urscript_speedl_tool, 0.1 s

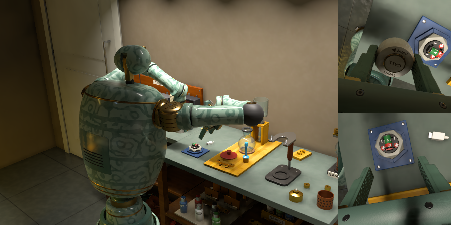R 141 812 1748, -37 86 35, 69 0 72, 70. L 13 815 1835, -2 100 0, 86 1 -51, 52. Base. Camera 929, -2 37 93, 100 5 0

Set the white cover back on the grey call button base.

speedl(in_tool([-0.166, 0.035, -0.145, -0.02, -0.07, 0.01]), a=5) # right
rq_move(94) # right
speedl(in_tool([-0.012, 0.225, 0.103, 0.00, 0.00, 0.00]), a=5) # left
rq_move(157) # left
set_base([0.000, 0.000, 0.00])
